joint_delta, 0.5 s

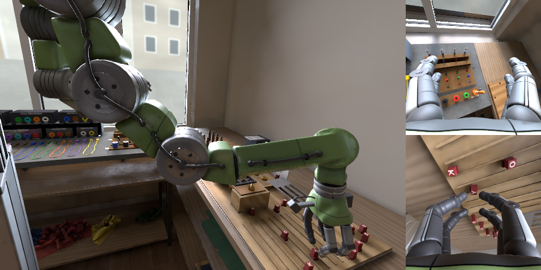R joints 39 15 20 66 145 111 53, 489 -522 57, 14 -10 -98, 61 79 1, 20, tips 18 -18 147, 18 18 147, -18 19 146, -18 -19 147. L joints 42 -2 47 95 147 106 -105, 498 571 352, 59 52 -62, 78 -57 26, 126, tips 18 74 147, 18 -74 147, -18 -74 147, -18 74 147. Torso joints 756. Base. Camera 3 -591 425, 65 71 -27, 75 -66 5

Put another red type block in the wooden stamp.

R498502493496506486507493t500504500i500495500m500497500r500504500 B500500500
